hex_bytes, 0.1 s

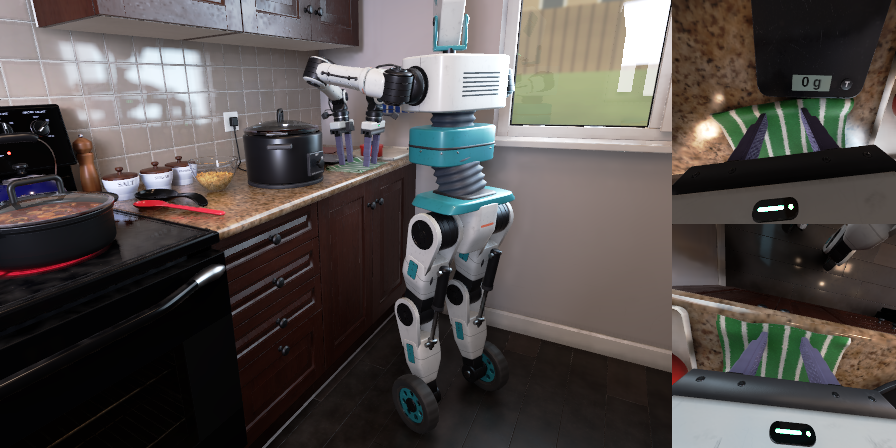R 131 292 1719, -9 99 5, -49 0 -87, 61. L 34 293 1774, 9 99 -5, 49 0 87, 62. Base. Camera 1226, -1 31 95, 100 3 0

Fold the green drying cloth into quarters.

800800800800800800856800800800800800800839800800800
